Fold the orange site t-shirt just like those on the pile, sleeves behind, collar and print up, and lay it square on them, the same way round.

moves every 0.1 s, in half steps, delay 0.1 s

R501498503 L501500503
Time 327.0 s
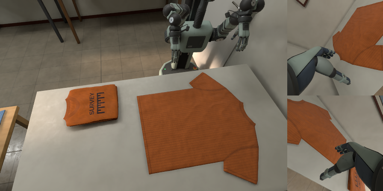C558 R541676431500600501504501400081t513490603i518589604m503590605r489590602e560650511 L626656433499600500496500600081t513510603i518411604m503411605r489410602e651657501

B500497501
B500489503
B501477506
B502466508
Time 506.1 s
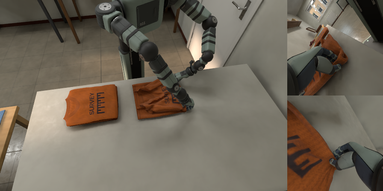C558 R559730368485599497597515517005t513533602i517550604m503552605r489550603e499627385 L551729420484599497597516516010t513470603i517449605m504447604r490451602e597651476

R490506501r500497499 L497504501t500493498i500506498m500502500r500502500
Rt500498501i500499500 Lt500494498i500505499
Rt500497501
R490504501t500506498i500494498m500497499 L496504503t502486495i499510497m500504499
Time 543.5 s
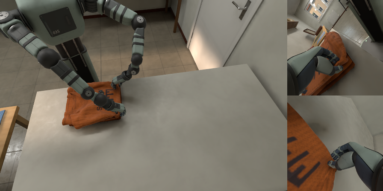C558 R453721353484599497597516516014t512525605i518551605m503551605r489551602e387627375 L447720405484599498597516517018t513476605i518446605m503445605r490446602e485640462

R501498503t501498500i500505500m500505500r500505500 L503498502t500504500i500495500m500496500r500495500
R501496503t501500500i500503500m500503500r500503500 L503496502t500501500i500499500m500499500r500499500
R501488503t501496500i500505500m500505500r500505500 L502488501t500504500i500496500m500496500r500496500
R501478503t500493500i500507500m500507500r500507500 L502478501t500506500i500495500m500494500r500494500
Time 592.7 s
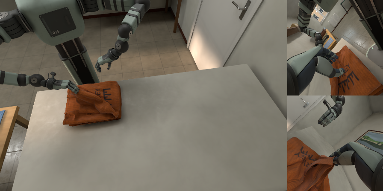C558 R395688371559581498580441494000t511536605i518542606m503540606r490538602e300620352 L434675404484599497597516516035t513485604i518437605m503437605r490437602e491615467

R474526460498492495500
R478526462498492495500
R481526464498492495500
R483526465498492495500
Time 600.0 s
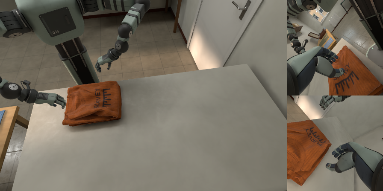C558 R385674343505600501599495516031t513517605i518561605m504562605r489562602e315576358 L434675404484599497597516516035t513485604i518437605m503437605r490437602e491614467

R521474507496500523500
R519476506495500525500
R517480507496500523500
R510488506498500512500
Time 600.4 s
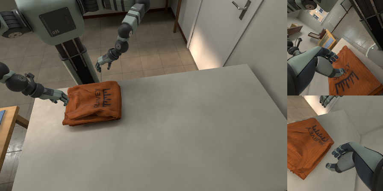C558 R389669344486599498598514516031t513517605i518561605m504562605r489562602e327568363 L434675404484599497597516516035t513485604i518437605m503437605r490437602e491614467

hold
R497498501
hold
hold
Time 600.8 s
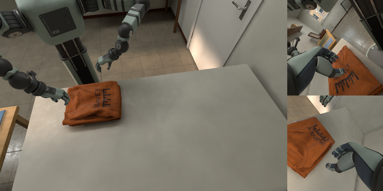C558 R389669344485599497598515516031t513517605i518561605m504562605r489562602e328567363 L434675404484599497597516516035t513485604i518437605m503437605r490437602e491614467

hold
Rt504501500i500504501
Rt523512498i501517500m500510502r500504501
Rt540530488i503537493m500527502r499514501
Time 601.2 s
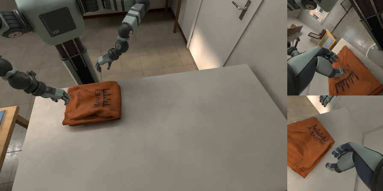C558 R390669345485599497598515516033t520520605i518567606m504564606r489563602e328567363 L434675404484599497597516516035t513485604i518437605m503437605r490437602e491614467

Rt540546474i504548481m500554490r497540494
Rt518553464i503538480m500553481r496551482
Rt496544467i502522484m500536480r497542479
Rt487527480m500515487
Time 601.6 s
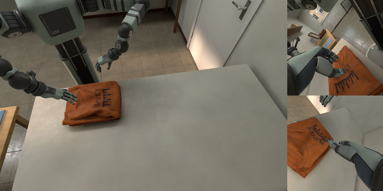C558 R389669345485599497598515516031t559576570i522616586m503623592r485615589e328567363 L434675404484599497597516516035t513485604i518437605m503437605r490437602e491614467

Rt490511492i501504495
Rt494503499m500502497r500502497
R503504504r500500499
R510514506500500496500i500501499
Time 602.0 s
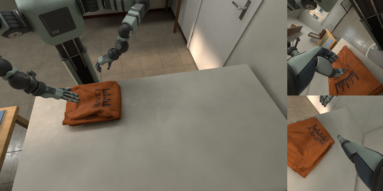C558 R390669345485599497598515516025t547587562i523620582m503628586r485621584e329567363 L434675404484599497597516516035t513485604i518437605m503437605r490437602e491614467

R519522506502498492500r500499500
R524526506501498489500r500499500
R526530510501500489500r500503496
R528532511501502489500
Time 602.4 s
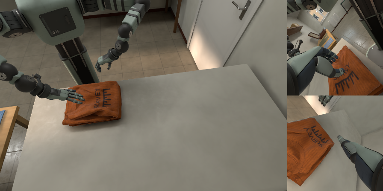C558 R395675346492600499598508517025t547587562i523621581m503628586r485617587e331573359 L434675404484599497597516516035t513485604i518437605m503437605r490437602e491614467

R530536512502500488500
R532538513502500485500
R533540511502500485500
R533544511502500485500r500499500
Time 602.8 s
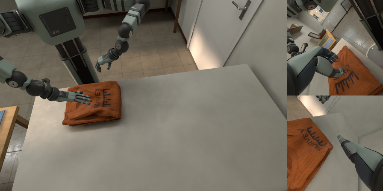C558 R403684349502600500599498517025t547587562i523621581m503628586r485619585e335582354 L434675404484599497597516516035t513485604i518437605m503437605r490437602e491614467

R532546513502500485500r500502497e515560477
R530546512502500485500e516562479
R528546511503500486500e517562482
R526544510502500488500e515562485
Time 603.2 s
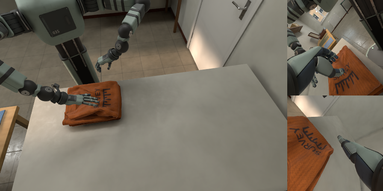C558 R411695351513599503598487516025t547587562i523621581m503628586r486619586e338595349 L434675404484599497597516516035t513485604i518437605m503437605r490437602e491614467

R525544509501500487500e516564488
R523544508501500487500
R520542509501498487500
R518538508502500488500
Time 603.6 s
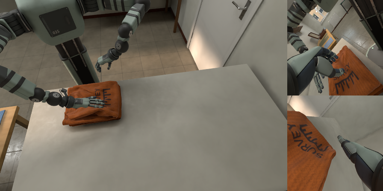C558 R416705353522597504596477517025t547587562i523621581m503628586r486619585e341608347 L434675404484599497597516516035t513485604i518437605m503437605r490437602e491615467

R515532506501500489500
R513528505500500491500
R511528504501500494500
R508528502
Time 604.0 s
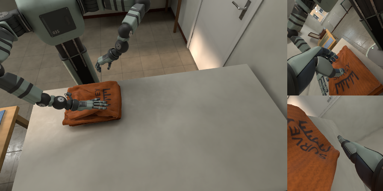C558 R420712354528596505594471516025t547587562i523621581m503628586r486619585e343617348 L434675404484599497597516516035t513485604i518437605m503437605r490437602e491615467

R503528499
R501528498
R500524496
R502522492
